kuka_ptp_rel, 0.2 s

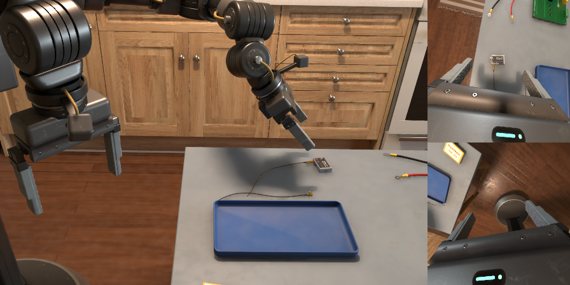R joints 125 -19 -126 74 -50 44 -172, 520 88 217, 0 0 -100, 0 -100 0, 110. L joints 61 72 -61 99 -71 -45 146, 549 614 99, 48 43 -76, 67 -74 0, 110. Torso joints 696. Camera 972 -104 582, -59 60 -54, 71 71 2

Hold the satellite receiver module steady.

L: PTP_REL {A1 0.23, A2 -0.75, A3 0.15, A4 -0.27, A5 0.06, A6 -1.06, A7 -0.16}
